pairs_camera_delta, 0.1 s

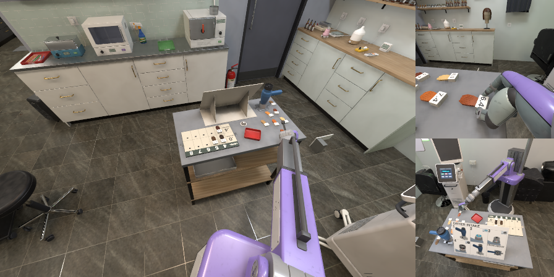R 542 -27 1068, -6 4 100, 100 -7 6, 7, tips 14 28 121, 16 68 123, 6 33 78, -8 29 70, -17 30 62. Base. Head 20 50. Camera 818, 0 -64 -77

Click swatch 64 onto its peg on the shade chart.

grip=-7 thumb thumb_x=+6 thumb_y=+37 thumb_z=-20 index index_x=+8 index_y=-44 index_z=-20 middle middle_x=+1 middle_y=-1 middle_z=-4 ring ring_x=+0 ring_y=-1 ring_z=-4 little little_x=+1 little_y=+0 little_z=-3 | base forward=+0 left=+0 turn_left=+0.0
